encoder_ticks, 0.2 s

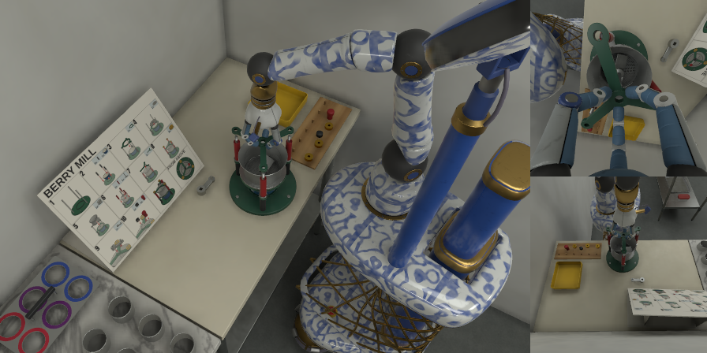R joints -55 5 -29 113 3 63 28, 384 169 224, 0 0 -100, 100 -6 0, 25, tips 0 -20 146, 17 10 146, -18 11 146. Torso joints 557. Base. Camera -158 788 1222, 38 -44 -82, -75 -66 1
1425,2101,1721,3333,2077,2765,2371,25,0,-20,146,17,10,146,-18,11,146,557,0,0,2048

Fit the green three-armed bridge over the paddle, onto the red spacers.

1426,2104,1722,3339,2079,2756,2369,10,0,-4,139,-1,-2,136,0,-1,135,557,0,0,2048
